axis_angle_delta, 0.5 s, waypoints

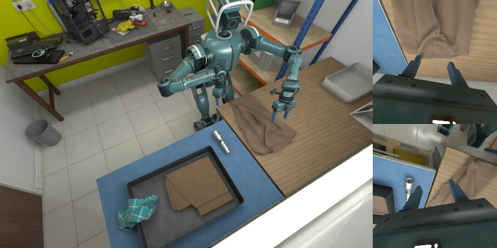R 338 -190 179, 14 8 -99, -51 86 0, 66. L 608 37 172, 27 -7 -96, 19 98 -2, 66. Base. Camera 903 -668 1021, -50 21 -84, 44 90 -4

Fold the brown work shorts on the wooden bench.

right position: 0.0 0.0 0.0
left position: 2.4 -0.7 -2.0; rotation: 0.04 -0.68 -0.73 2.1
base: 0.0 0.0 0.0
